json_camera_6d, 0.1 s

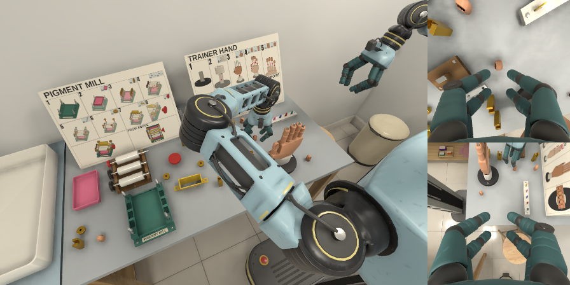R 458 -193 691, -43 70 57, -40 -71 58, 26, tips 18 -21 131, 19 21 131, -19 21 131, -19 -21 131. L 166 -29 806, 4 62 78, 99 6 -9, 25, tips 19 21 131, 19 -21 131, -19 -21 131, -19 21 131. Base. Camera 676, -3 -62 -79
{"right": {"position": [0.458, -0.193, 0.691], "rotation": [-0.812, -0.023, -0.583, -0.395, -0.714, 0.578], "gripper": 0.026, "thumb": [0.018, -0.021, 0.131], "index": [0.019, 0.021, 0.131], "middle": [-0.019, 0.021, 0.131], "ring": [-0.019, -0.021, 0.131]}, "left": {"position": [0.166, -0.029, 0.806], "rotation": [0.102, -0.783, 0.613, 0.994, 0.057, -0.092], "gripper": 0.025, "thumb": [0.019, 0.021, 0.131], "index": [0.019, -0.021, 0.131], "middle": [-0.019, -0.021, 0.131], "ring": [-0.019, 0.021, 0.131]}, "base": [0.000, 0.000, 0.000]}

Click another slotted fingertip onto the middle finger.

{"right": {"position": [0.458, -0.193, 0.691], "rotation": [-0.813, -0.022, -0.582, -0.395, -0.714, 0.578], "gripper": 0.026, "thumb": [0.018, -0.021, 0.131], "index": [0.019, 0.021, 0.131], "middle": [-0.019, 0.021, 0.131], "ring": [-0.019, -0.021, 0.131]}, "left": {"position": [0.166, -0.029, 0.808], "rotation": [0.098, -0.783, 0.614, 0.994, 0.054, -0.090], "gripper": 0.026, "thumb": [0.019, 0.021, 0.131], "index": [0.019, -0.021, 0.131], "middle": [-0.019, -0.021, 0.131], "ring": [-0.019, 0.021, 0.131]}, "base": [0.000, 0.000, 0.000]}
